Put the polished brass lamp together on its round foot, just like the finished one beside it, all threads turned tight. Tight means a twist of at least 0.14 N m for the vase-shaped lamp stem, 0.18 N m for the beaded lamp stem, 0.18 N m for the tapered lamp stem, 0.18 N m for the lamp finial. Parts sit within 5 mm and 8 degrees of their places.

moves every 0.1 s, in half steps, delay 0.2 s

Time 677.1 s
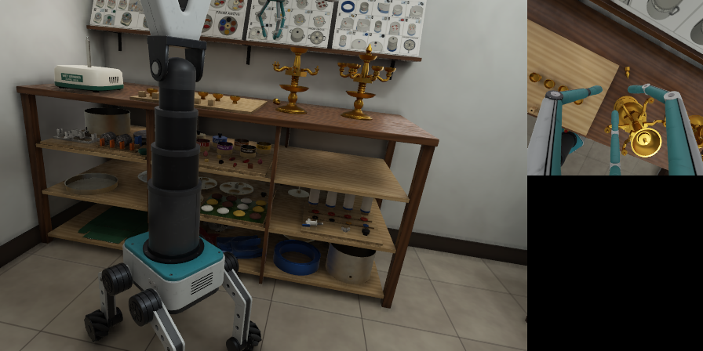C519 R505471667500598521597504478057t500465700i530518700m470517699e551429581

R441498510502496501500 B485491493
R440498509 B485491493
R438496508502496501500 B485491493
R437496509 B485491494
R437496509500496500500 B485491494
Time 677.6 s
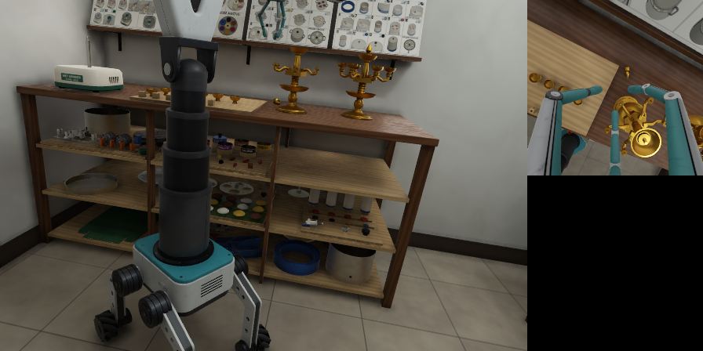C519 R505471667500598522597505478057t500465700i530518700m470517699e557429585

R439496510 B485491493
R439498510500496500500 B485491493
R440498509 B485491493
R440498509 B485491494
R441496507500498500500 B485491494
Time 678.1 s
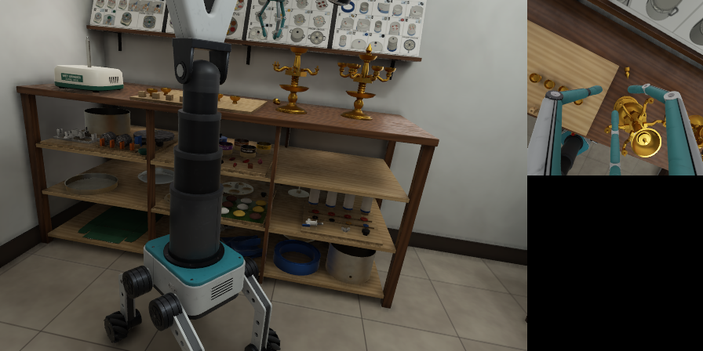C519 R505471667500598521598505478057t500465700i530518700m470517699e562430590

R441496507500496500500 B485492494
R444496507 B486492493
R444496507 B487492494
R448496507500498500500 B487492494
R450498508500496500500 B488493495
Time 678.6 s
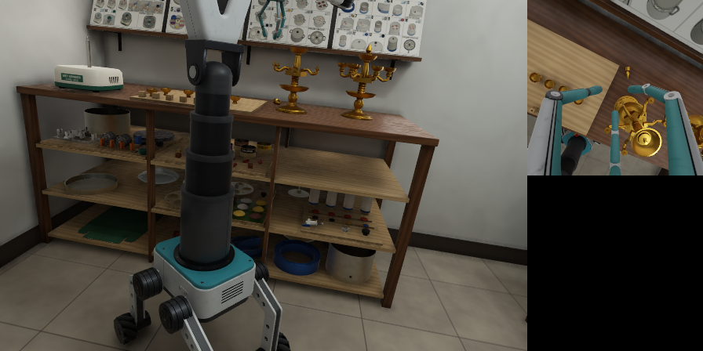C519 R505471667500598521597505478057t500465700i530518700m470517699e565432594

R453498506 B488493495
R455496504 B489493495
R457496504 B490493495
R462496504502498501500 B491494496
R463498505 B491495497
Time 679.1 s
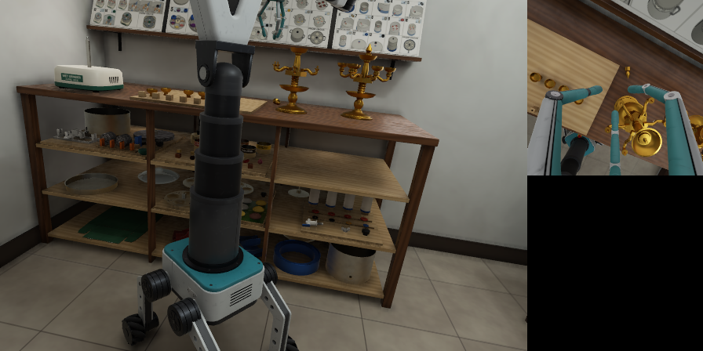C519 R505471667500598521597505478057t500465700i530518700m470517699e566434597

R467496503 B492496497
R471496500500498500500 B493496497
R473496502 B494496497
R478498500 B495497498
R483496501 B496498498
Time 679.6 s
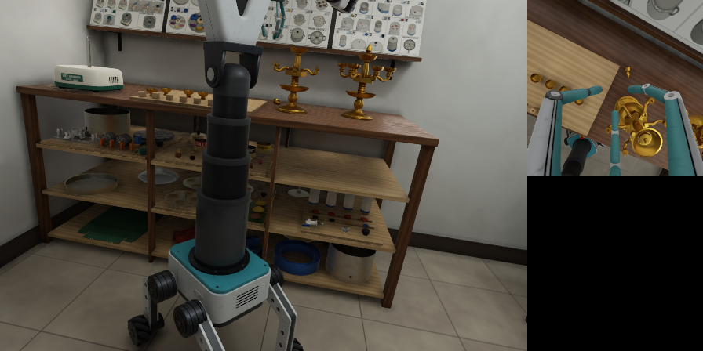C519 R504471667500598521597505478057t500465700i530518700m470517699e567434598

R487496499 B497498498
R489496498
hold
hold
hold
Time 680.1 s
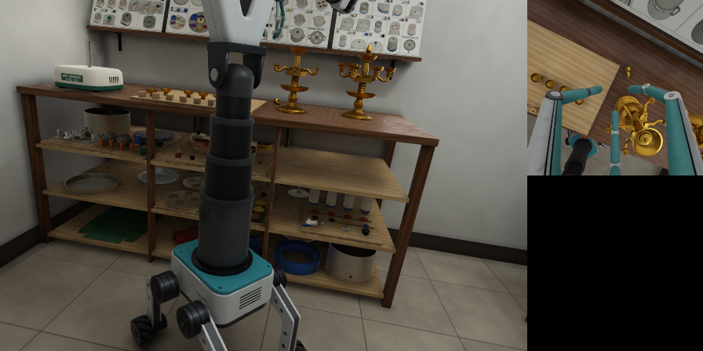C519 R504471667500598521597505478057t500465700i530518700m470517699e567435599

hold
hold
hold
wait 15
R510520506
R520546517
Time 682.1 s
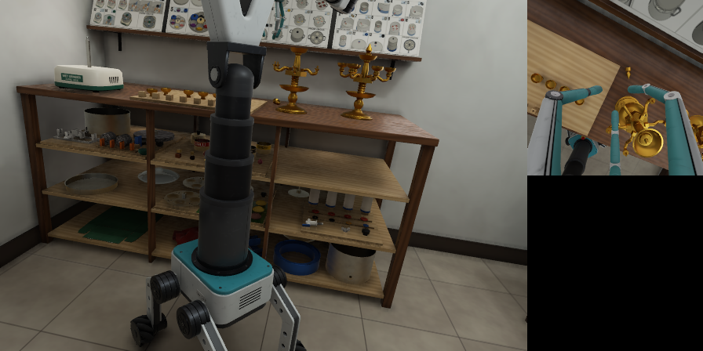C519 R504471667500598521597505478057t500465700i530518700m470517699e567435599

R535580530503500499500
R543600540504500500500
R547614545504500500500
R549620546506500502500
R543626544507500500500
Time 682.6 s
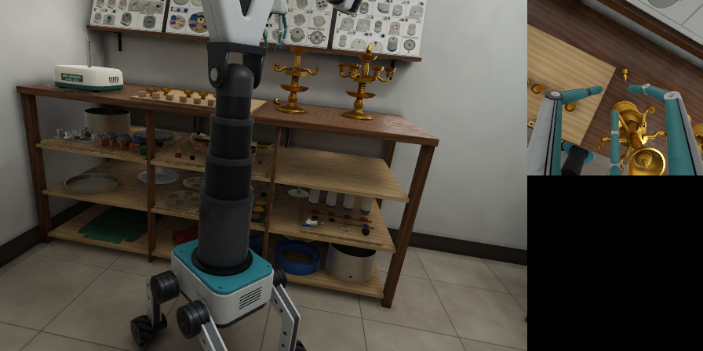C519 R511489674500597522597505478057t500465700i530518700m470517699e572436595

R538628541507500500500
R528632534507500500500
R521634530
R513628525
R507618519504500500500
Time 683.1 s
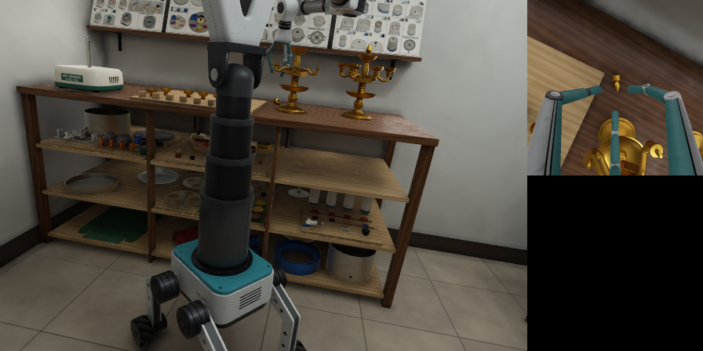C519 R519521685500597526597506478057t500465700i530518700m470517699e574439594

R503594514
R502568508
R501536503
hold
R499500497
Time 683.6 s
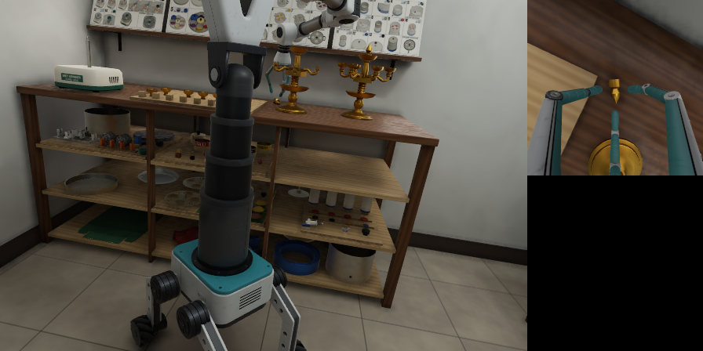C519 R520538688500596527597506478057t500465700i530518700m470517699e570444596

hold
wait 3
R502496494
R502494494
hold
R500496496
